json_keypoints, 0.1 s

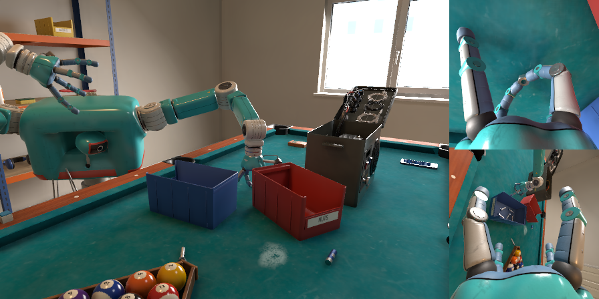R 448 116 375, -19 87 -45, 88 36 31, 126, tips 0 -73 123, 72 0 123, 0 72 123, -72 0 123. L 370 619 8, 0 0 -100, 96 27 0, 12, tips 0 13 111, 88 0 116, 0 -13 111, -87 0 116. Camera 1338 349 433, -95 17 -27, 17 99 0
{"right": {"points": [471.0, 11.8, 428.9, 383.4, 90.1, 351.9, 511.9, 142.5, 397.7], "thumb": [0.0, -72.5, 123.2], "index": [72.4, 0.0, 123.3], "middle": [0.0, 72.4, 123.3], "ring": [-72.4, 0.0, 123.3]}, "left": {"points": [369.9, 619.6, 127.9, 385.2, 623.7, 7.8, 354.2, 615.1, 7.9], "thumb": [0.0, 13.0, 110.6], "index": [87.8, 0.0, 115.6], "middle": [0.0, -12.6, 111.0], "ring": [-87.4, 0.0, 115.7]}}

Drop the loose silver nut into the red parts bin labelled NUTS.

{"right": {"points": [471.1, 11.8, 428.9, 383.5, 90.2, 351.9, 512.0, 142.5, 397.7]}, "left": {"points": [370.6, 619.7, 138.4, 380.1, 622.1, 18.4, 360.8, 616.8, 18.5], "thumb": [0.0, 9.5, 108.7], "index": [87.8, 0.0, 115.5], "middle": [0.0, -6.7, 107.7], "ring": [-84.7, 0.0, 117.1]}}
